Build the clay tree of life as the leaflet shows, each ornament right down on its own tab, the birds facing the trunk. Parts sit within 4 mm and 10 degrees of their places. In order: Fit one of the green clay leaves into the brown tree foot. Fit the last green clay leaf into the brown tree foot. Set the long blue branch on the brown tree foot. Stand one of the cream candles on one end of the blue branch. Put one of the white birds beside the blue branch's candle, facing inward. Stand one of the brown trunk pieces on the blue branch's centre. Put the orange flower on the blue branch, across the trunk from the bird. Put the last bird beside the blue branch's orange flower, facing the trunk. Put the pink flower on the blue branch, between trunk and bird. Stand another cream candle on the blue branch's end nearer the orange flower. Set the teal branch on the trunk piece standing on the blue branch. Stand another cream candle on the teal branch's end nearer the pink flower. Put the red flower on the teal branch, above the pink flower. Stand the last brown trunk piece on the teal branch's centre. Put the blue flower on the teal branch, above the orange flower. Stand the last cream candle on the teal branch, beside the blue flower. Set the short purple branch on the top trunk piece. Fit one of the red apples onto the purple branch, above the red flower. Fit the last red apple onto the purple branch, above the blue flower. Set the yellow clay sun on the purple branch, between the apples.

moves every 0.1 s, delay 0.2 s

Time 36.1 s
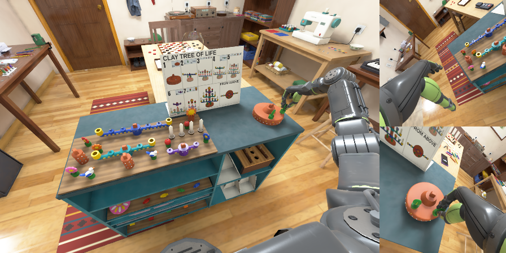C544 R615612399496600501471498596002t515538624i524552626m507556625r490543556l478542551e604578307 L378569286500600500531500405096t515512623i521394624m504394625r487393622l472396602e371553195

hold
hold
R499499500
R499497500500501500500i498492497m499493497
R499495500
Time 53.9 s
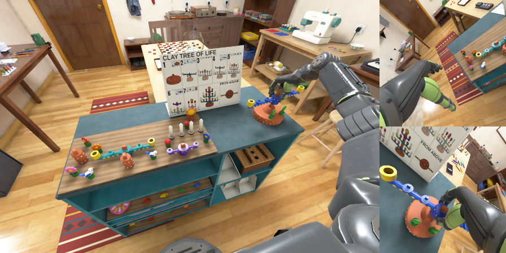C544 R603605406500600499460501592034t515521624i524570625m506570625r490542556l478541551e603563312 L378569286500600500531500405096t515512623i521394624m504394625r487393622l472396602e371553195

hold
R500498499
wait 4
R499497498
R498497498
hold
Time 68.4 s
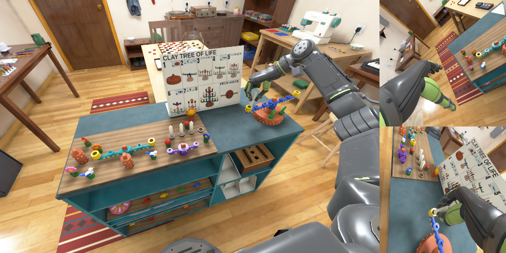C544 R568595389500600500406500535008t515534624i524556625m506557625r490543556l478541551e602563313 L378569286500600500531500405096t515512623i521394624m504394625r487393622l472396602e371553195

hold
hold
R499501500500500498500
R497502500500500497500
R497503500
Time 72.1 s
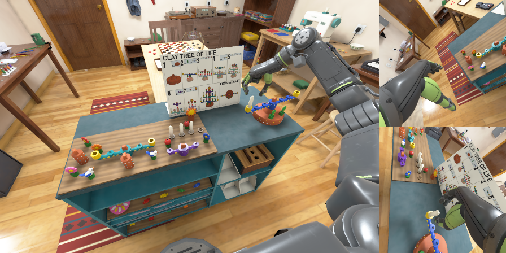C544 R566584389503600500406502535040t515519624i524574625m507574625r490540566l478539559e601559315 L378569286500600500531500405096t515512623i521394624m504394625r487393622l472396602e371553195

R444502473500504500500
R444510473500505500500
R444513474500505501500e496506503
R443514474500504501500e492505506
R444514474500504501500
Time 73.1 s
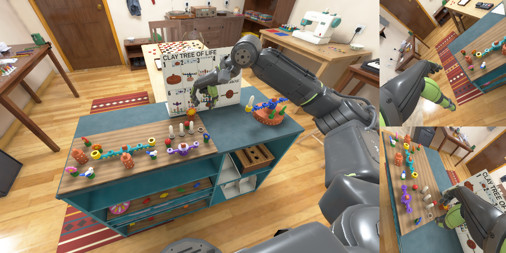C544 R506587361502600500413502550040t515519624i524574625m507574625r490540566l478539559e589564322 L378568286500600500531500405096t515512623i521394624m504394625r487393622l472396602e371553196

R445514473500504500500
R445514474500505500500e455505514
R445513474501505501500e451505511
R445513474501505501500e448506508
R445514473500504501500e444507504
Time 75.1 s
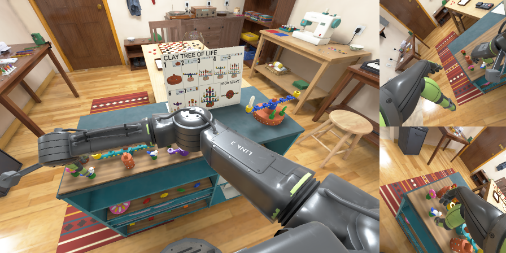C544 R409616316500600500430500572040t515519624i524574625m507574625r490540566l478539559e503565315 L379569286500600500531500405096t515512623i521394624m504394625r487393622l472396602e372553196

hold
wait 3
R502499500
hold
hold
hold
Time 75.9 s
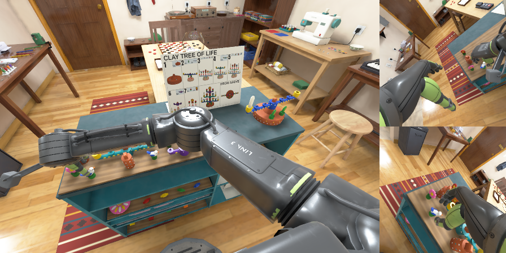C544 R410616316500600500430500572040t515519624i524574625m507574625r490540566l478539559e503565315 L379569286500600500531500405096t515512623i521394624m504394625r487393622l472396602e372553196

R501513499t500503500
R501526499500499500500t500508499i500498500m500497500r500500498l501500499
R501528499t500503500i500500501m500499500r499500500l501500500
R502521500t500507499i500496500m500496500r500500499l500500499
R502512500t500497500i500499500m500500501r500500501l500500501
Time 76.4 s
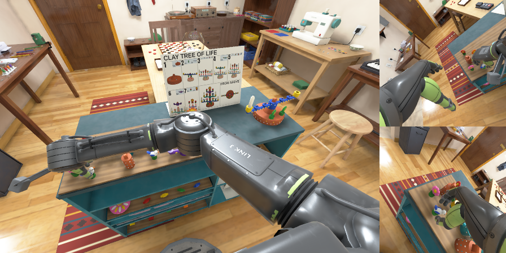C544 R410624316500600500430500571034t515524624i524573625m507573625r490540565l479539559e503568315 L379569286500600500531500405096t515512623i521394624m504394625r487393622l472396602e372553196

hold
R501499499t500495501m500501500
hold
hold
R501499499500501500500t500506500i500496500m500495500
R500498498
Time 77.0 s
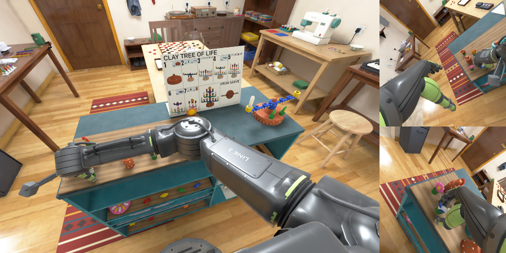C544 R410628316500600500430500571036t515521625i524572625m507572625r490540566l479539560e503572314 L379569286500600500531500405096t515512623i521394624m504394625r487393622l472396602e372553196

Rt500506500i500496500m500495500
Rt500505500i500496500m500495500
Rt500504500i500496500m500495500
Rt500504500i500496500m500495500
Rt500504500i500496500m500495500
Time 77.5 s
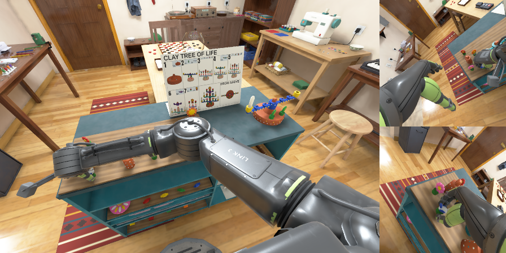C544 R409628315500600500430500572022t515529625i524566625m507565625r490540566l479539560e503572313 L379569286500600500531500405096t515512623i521394624m504394625r487393622l472396602e372553196

Rt500499500i500496500m500500499
Ri500495500
Ri500495500m500501499
Rt500503499i499500500
Rt500509498i499499499m500497500r500500499l500500499
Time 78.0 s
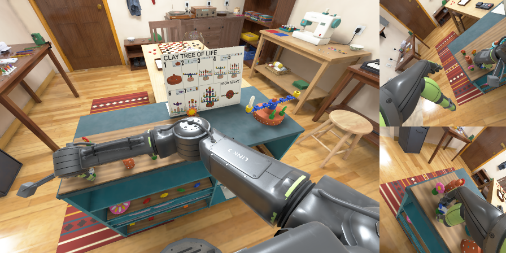C544 R409628315500600500430500572019t515528625i524560626m507564625r490540566l479539560e503572313 L379569286500600500531500405096t515512623i521394624m504394625r487393622l472396602e372553196

Rt500511498m500496499r500500497l500500497
Ri500496499l501500497
Ri500495498m499495498r500500497
Rt501510497i499494498m499494498r500500497l501501498
R501496500l501500498
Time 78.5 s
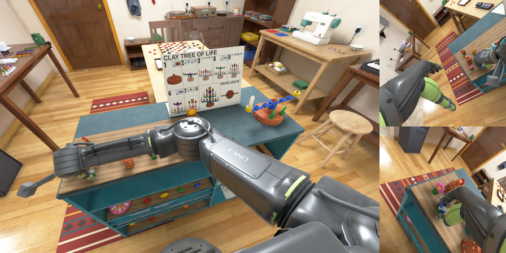C544 R409628315500600500430500572016t515531625i524560625m507564625r490540563l479539557e503572313 L379569286500600500531500405096t515512623i521394624m504394625r487393622l472396602e372553196

R502480500t501512497m500494498r500500497l500500498
R505463500r500500497l500500498
R517454505500501500500
R531455512500502500500i499494499r500501497l500501498
R544464519500503500500l500501498e535480525
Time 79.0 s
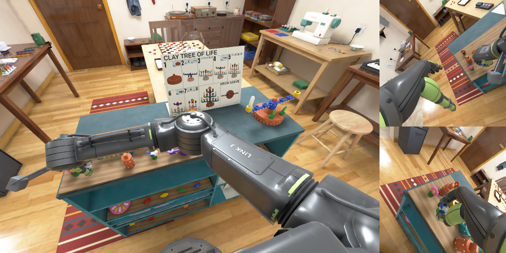C544 R411618316500600500430500572015t515531625i523560625m506563625r490540559l479540554e504568315 L379569286500600500531500405096t515512623i521394624m504394625r487393622l472396602e372553196

R552474523500503500500t501513496i499493498m500493497e545482526
R556482525500503500500t502515495m500492497r500501499l500501499e550489523
R558486525500503500500t502516495i499492497e553492519
R558488525499504499500r499502499
R558489525499504499500
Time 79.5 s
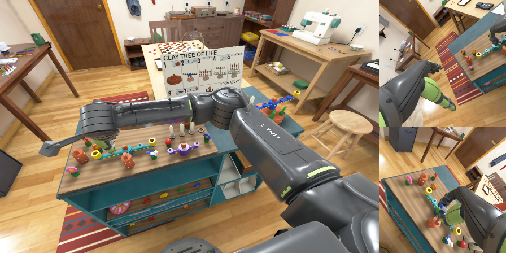C544 R436603327499600501434499575015t515532624i524560625m507563625r490541557l478541551e524560328 L379569286500600500531500405096t515512623i521394624m504394625r487393622l472396602e372553196

R558488525499503499500
R558489526500503500500
R558489526500503500500e555495497
R558489525500503499500t501513496i499494498e555493493
R557487525499503499500t501511496i499495498m499493497e554493489
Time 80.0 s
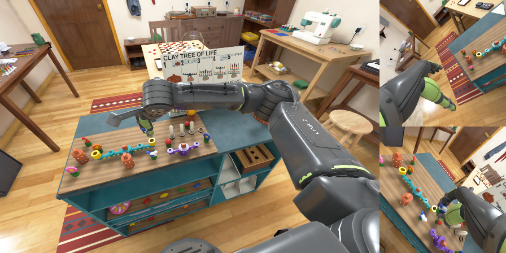C544 R466597342499600501439499579015t515532624i524560625m507563625r490543556l478542551e555558333 L379569286500600500531500405096t515512623i521394624m504394625r487393622l472396602e372553195

R558488525499504500500t501511497e552494485
R557488525500504500500
R558488525500503500500m500494498
R557487525500503500500
R557489524500503500500
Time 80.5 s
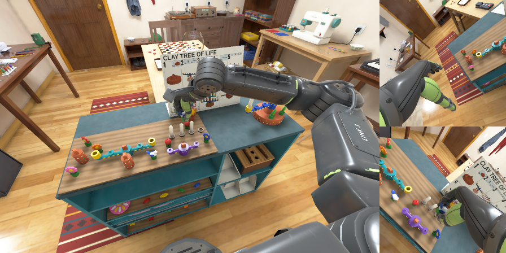C544 R497591356500600500445500583015t515531624i524559625m506563625r490543556l478542551e583554326 L378569286500600500531500405096t515512623i521394624m504394625r487393622l472396602e371553195

R557489524500503500500
R558488525500504500500
R557488525500504500500t501513496m500493497e525495479
R556488525500503499500t502515496i499494498
R556488525500503500500t502516495i498493498m500492497
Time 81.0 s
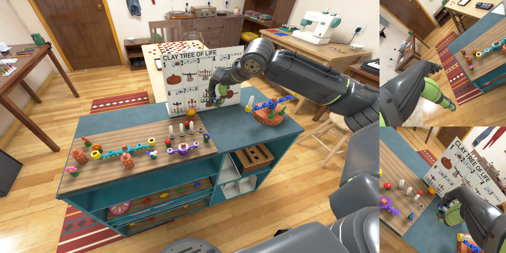C544 R527585371500600500450500587015t515531624i524560625m506563625r490543556l478542551e603554314 L378569286500600500531500405096t515512623i521394624m504394625r487393622l472396602e371553195

R556489524500503500500
R558489525500504500500
R557492525500504500500
R556499525500503500500
R552509523500503500500
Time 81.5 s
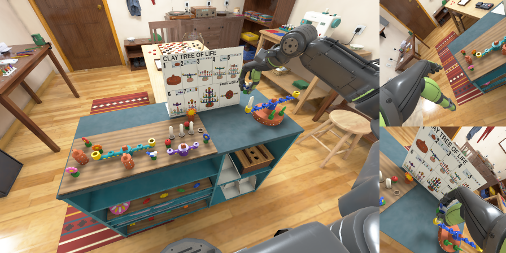C544 R558580385500600500456500590015t516532624i523560625m507563625r490543556l478542551e611553305 L378569286500600500531500405096t515512623i521394624m504394625r487393622l472396602e371553195

R538523517
R523535510501501499500
R510536504
R503530501t501513496i499494498e504503496
R500521499t501511497m499493497
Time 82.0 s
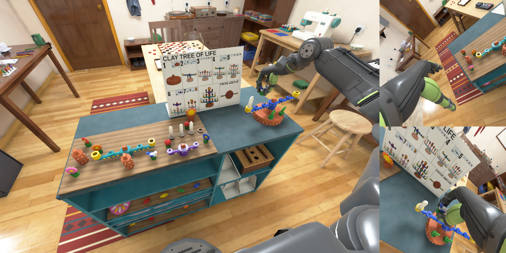C544 R578591394500600500459500591015t516532624i523560625m507563625r490543556l478542551e612556303 L378569286500600500531500405096t515512623i521394624m504394625r487393622l472396602e371553195

R499513499i499495498
R499508499
R500506499
R500503499
R500501500
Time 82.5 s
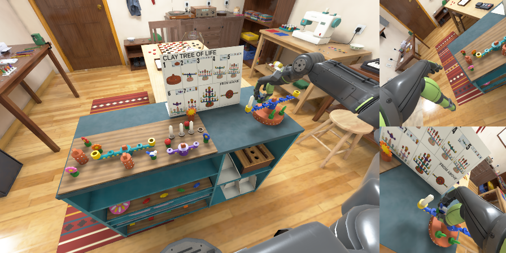C544 R579600395500600500459500591015t516531624i523560625m506563625r490543556l478542551e614557302 L378569286500600500531500405096t515512623i521394624m504394625r487393622l472396602e371553195

R500501500
hold
R499500499
R499500499
hold
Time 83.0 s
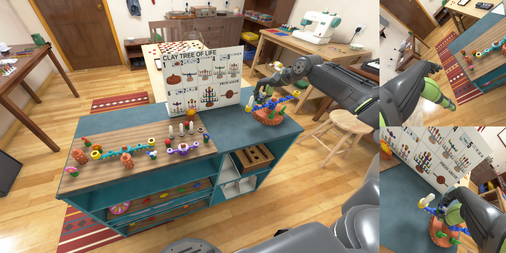C544 R578601395500600500459500591015t516531624i523560625m506562625r490543556l478542551e614557302 L378569286500600500531500405096t515512623i521394624m504394625r487393622l472396602e371553195

Rt500511497
hold
hold
hold
hold
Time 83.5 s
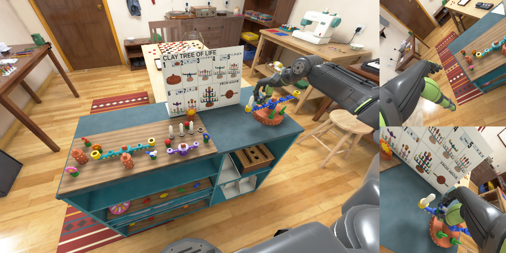C544 R578602395500600500459500591015t515531624i523560625m506563625r490543556l478542551e614557302 L378569286500600500531500405096t515512623i521394624m504394625r487393622l472396602e371553195

R499499499
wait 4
R498500499
R497501499500499499500
R497501499501499499500
R498501500501499499500
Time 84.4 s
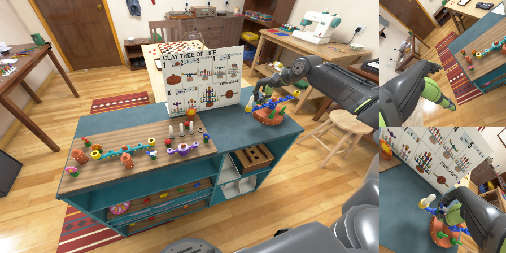C544 R578602394500600500459500591015t515531624i523560625m506563625r490543556l478542551e614557302 L378569286500600500531500405096t515512623i521394624m504394625r487393622l472396602e371553195

R499501500
R499501499
R500501499
R501501499
R500502500t499511497
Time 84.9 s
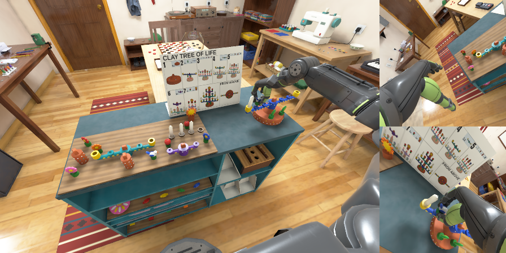C544 R577603394502600501457500590015t515531624i523560625m506563625r490543556l478542551e614557302 L378569286500600500531500405096t515512623i521394624m504394625r487393622l472396602e371553195

R500503500
R500503499
R500502499
hold
hold
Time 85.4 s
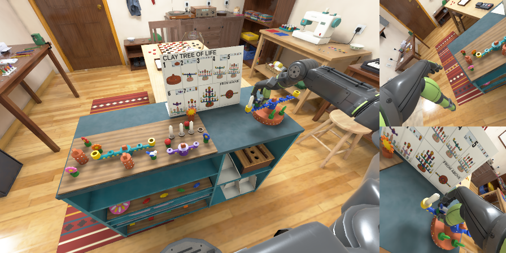C544 R577605394502600501457500590015t514531624i523560625m506563625r490543556l478542551e614558302 L378569286500600500531500405096t515512623i521394624m504394625r487393622l472396602e371553195

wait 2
R500502499
R500504499
R500504500
R500502500
hold
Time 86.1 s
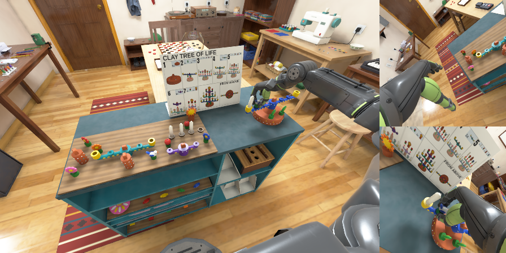C544 R577606394502600501457500590015t514531624i523560625m506563625r490543556l478542551e614558302 L378569286500600500531500405096t515512623i521394624m504394625r487393622l472396602e371553195

hold
hold
Rt500506499i500498500m500496499
Rt501500500i500499500m500499500
Rt500498500i500502500m500502500
Rt500496500i500504500m500504500
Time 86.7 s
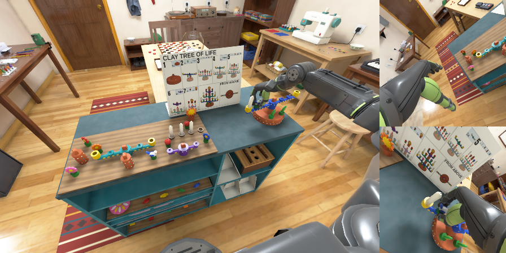C544 R577607394502600501457500590016t514530625i523560625m506563625r490543556l478542551e614558302 L378569286500600500531500405096t515512623i521394624m504394625r487393622l472396602e371553195

Rt500493500i500509500m500508500r500499502l500499501
Ri500508500m500507500r501497503l500500503
Rt501497499i500506500m500503500r500498506l500499503
Rr500499504l501497504
Rr500500503l501498505
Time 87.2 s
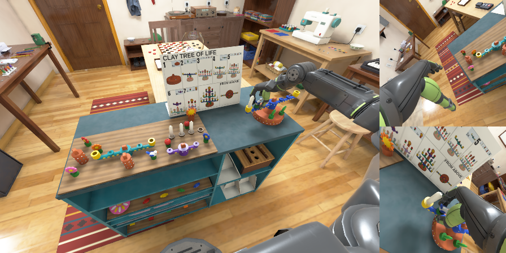C544 R577607394502600501457500590032t514523625i523569625m506571625r490540558l478541553e614558302 L378569286500600500531500405096t515512623i521394624m504394625r487393622l472396602e371553195

Rr500500502l500500503
Rr500500502l500501503
Rr500500502
Rr500500502
Rr500500502l501499501
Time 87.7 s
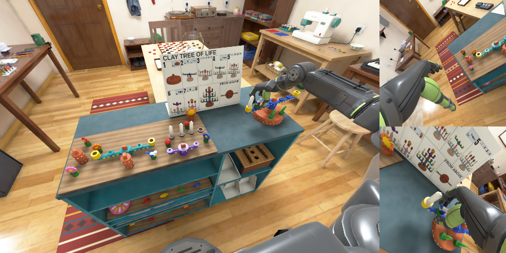C544 R577607394502600501457500590032t515523624i523570625m506570625r490540564l478540559e614558302 L378569286500600500531500405096t515512623i521394624m504394625r487393622l472396602e371553195

hold
R499489499t500490500i500510500m500510500
R497471497
R484463491500498500500
R464470482500494500500
R448483476500492500500
R443494473500491500500
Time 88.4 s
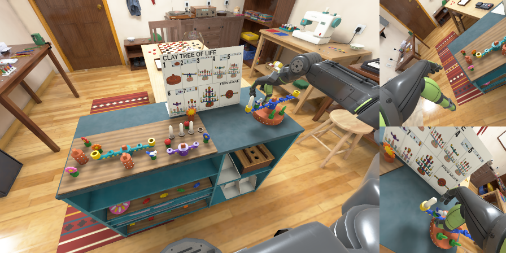C544 R574598393502600501457500590050t515515624i523579625m506580625r490540566l479539560e614557302 L378569286500600500531500405096t515512623i521394624m504394625r487393622l472396602e371553195

R442501472499490500500e494499508
R443505472499491500500e491499511
R442505472500491500500
R442505472500491501500
R442505472499490501500
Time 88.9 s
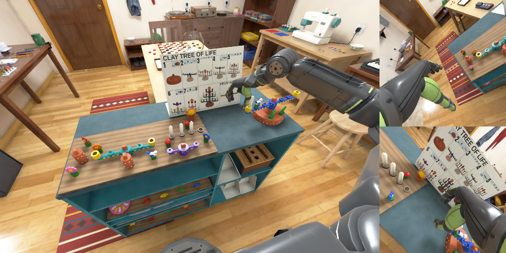C544 R545595379502600501442500582052t515514624i523580625m506580625r490540566l479539560e611556305 L378569286500600500531500405096t515512623i521394624m504394625r487393622l472396602e371553195

R442506473499490500500
R442505473500491500500e474501523
R443505472500491500500
R443505472500491501500
R443505473500491501500
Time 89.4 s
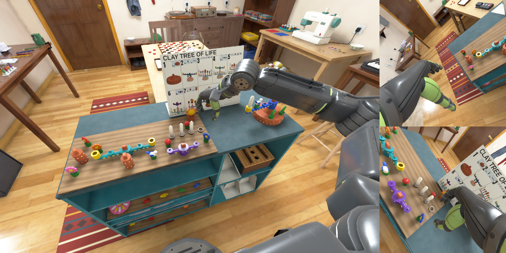C544 R513598363501600501429500570052t515514624i523580625m506580625r490540566l479539560e600558316 L378568286500600500531500405096t515512623i521394624m504394625r487393622l472396602e371553195

R443505472500490500500
R444505472500491500500
R443505472500491501500e452504516
R443506472500491501500e449503513
R444506473500491500500e448503510
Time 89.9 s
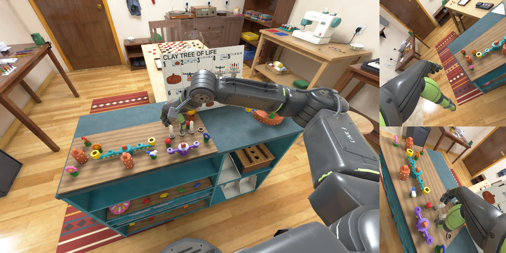C544 R482600348501600501418500557052t515514624i523580625m506580625r490540566l479539560e578560328 L378568286500600500531500405096t515512623i521394624m504394625r487393622l472396602e371553196

R447506473500491500500e447504506
R451504475500492501500e451503502
R458504479500493501500e458503499
R467505483500494501500e468502498
R477506488500496501500e475505497
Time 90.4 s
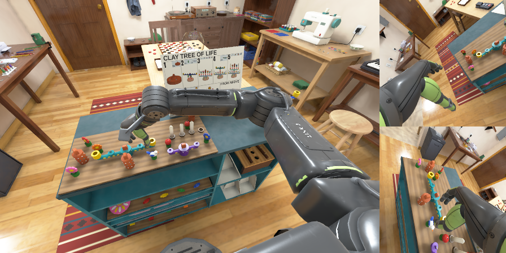C544 R452605333501600500409501542052t515514624i523580625m506580625r490540566l479539560e550563332 L379569286500600500531500405096t515512623i521394624m504394625r487393622l472396602e372553195

R487505493500498501500e487503498
Re494502499
hold
hold
R501498499
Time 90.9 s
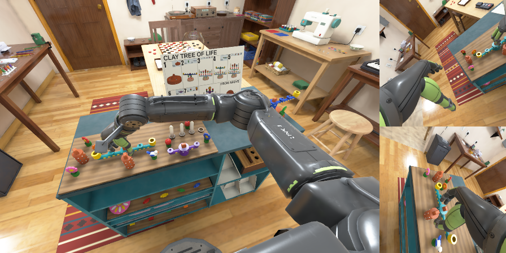C544 R441607328500600500407500536052t515514624i523580625m506580625r490540566l479539560e539564331 L379569286500600500531500405096t515512623i521394624m504394625r487393622l472396602e372553196

hold
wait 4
R502499500
hold
hold
R502499499
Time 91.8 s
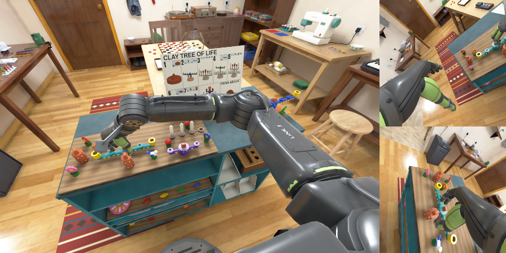C544 R441607328500600500407500536052t515514624i523580625m506580625r490540566l479539560e540564331 L379568286500600500531500405096t515512623i521394624m504394625r487393622l472396602e372553196

hold
R501501500t500502500
R502509500500499500500t500506500i500498500m500498500l500500499
R502518499500498500500t500501500i501500500m501500500
R502522499t500505500i500497500m500497500
R501521500t500498500i500499500m500499500
R502517500
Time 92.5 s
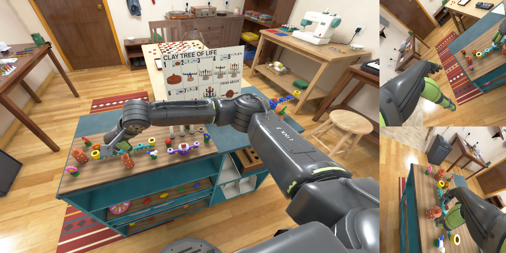C544 R441613328500600500406500535048t515517624i524579625m506579625r490540566l479539559e540566331 L379568286500600500531500405096t515512623i521394624m504394625r487393622l472396602e372553196

R501512499
R501506499l500500501
R501502499
hold
hold
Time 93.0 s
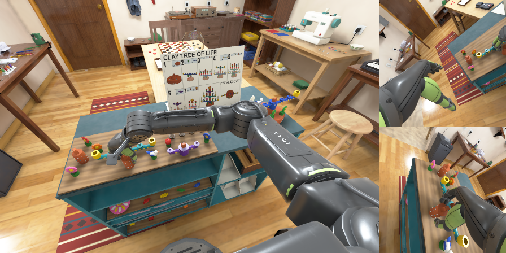C544 R441620327500600500406500535048t515515624i524578625m506578625r490540566l478539560e540571330 L379568286500600500531500405096t515512623i521394624m504394625r487393622l472396602e372553196

hold
Rt500505500i500495500m500495500
hold
Ri500495500m500495500
Rt500504500i500495500m500495500
Ri500496500m500495500
Rt500503500i500495500m500495500
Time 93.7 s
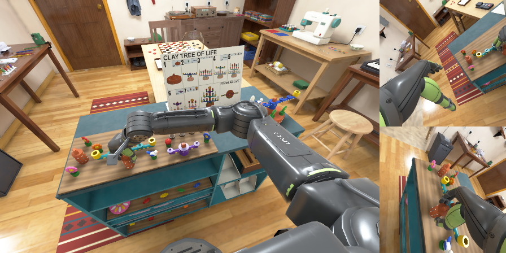C544 R441620327500600500406500535039t515520624i524573625m506573625r490540566l478539560e540571330 L379568286500600500531500405096t515512623i521394624m504394625r487393622l472396602e372553196

Rt500503500i500495500m500495500
Rt500500501i500495500m500501500
Rt500502500i500499500m500499499
Rt501510498i499497499m500495498r500500498l501501498
Rt501515496i499495498m500492497r500500497
